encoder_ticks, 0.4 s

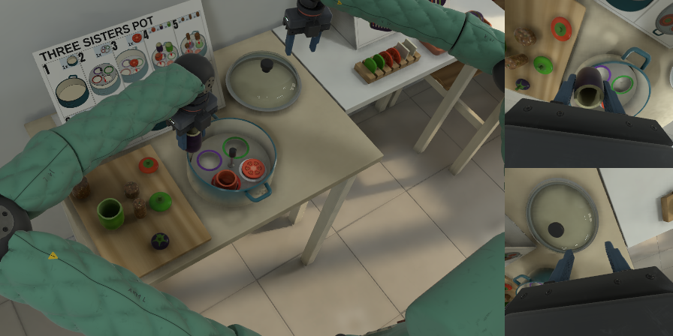R joints 106 25 -96 79 -77 93 -127, 894 -56 962, 0 0 -100, 2 -100 0, 58. L joints -45 130 49 115 113 -76 80, 689 283 932, 0 0 -100, 48 -88 0, 47. Torso joints 458. Base. Camera -20 449 1917, 50 -24 -83, -28 -95 10
3249,2332,957,2946,1175,3109,599,58,1541,3526,2600,3353,3339,1182,2960,47,458,0,0,2048

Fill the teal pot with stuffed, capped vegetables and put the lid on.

3249,2332,957,2946,1175,3109,600,58,1535,3570,2606,3360,3352,1215,3066,45,459,0,0,2048
